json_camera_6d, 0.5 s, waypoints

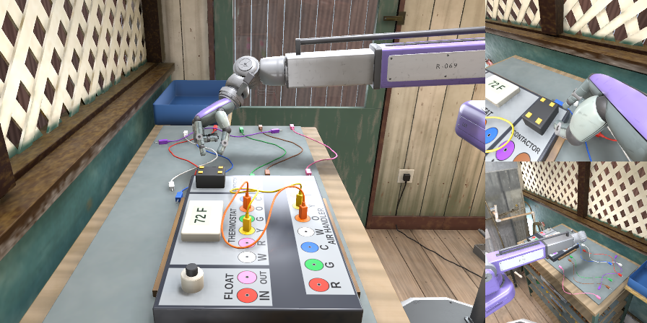R -75 -28 943, 10 98 -19, -98 7 -16, 9, tips 15 28 121, 15 68 123, 6 36 87, -8 31 78, -18 32 70. Base. Camera 467, 0 -92 -40
{"arm": {"position": [-0.075, -0.028, 0.943], "rotation": [0.142, -0.201, -0.969, -0.985, 0.069, -0.159], "gripper": 0.009, "thumb": [0.015, 0.028, 0.121], "index": [0.015, 0.068, 0.123], "middle": [0.006, 0.036, 0.087], "ring": [-0.008, 0.031, 0.078], "little": [-0.018, 0.032, 0.070]}, "base": [0.000, 0.000, 0.000]}

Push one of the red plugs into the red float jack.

{"arm": {"position": [-0.098, -0.009, 1.029], "rotation": [-0.020, -0.330, -0.944, -1.000, -0.007, 0.024], "gripper": 0.009, "thumb": [0.015, 0.028, 0.121], "index": [0.016, 0.067, 0.123], "middle": [0.006, 0.036, 0.087], "ring": [-0.008, 0.032, 0.077], "little": [-0.018, 0.033, 0.071]}, "base": [0.000, 0.000, 0.000]}
